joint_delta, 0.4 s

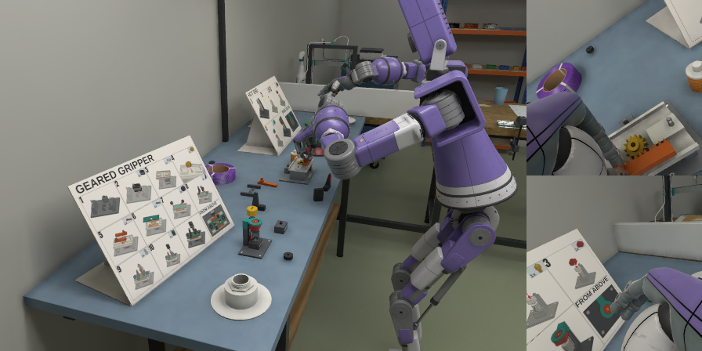R joints 108 87 -84 131 -142 76 -44, 497 -370 226, 66 24 -71, 34 -94 0, 83, tips 15 -2 124, 24 95 125, 7 96 125, -10 40 66. L joints 80 25 -64 113 38 -101 71, 476 24 84, -13 -3 -99, -99 -3 13, 0, tips 16 -39 124, 17 -55 125, 7 -45 63, -10 -43 56. Torso joints 472. Base. Camera 162 1513 657, 28 -87 -39, -95 -31 0

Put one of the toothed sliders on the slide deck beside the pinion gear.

R500500500500500500500499t500500500i500500500m500500500r500500499 L498495492501484491514500t501489496i502510496m500500500r500500500 B500500500
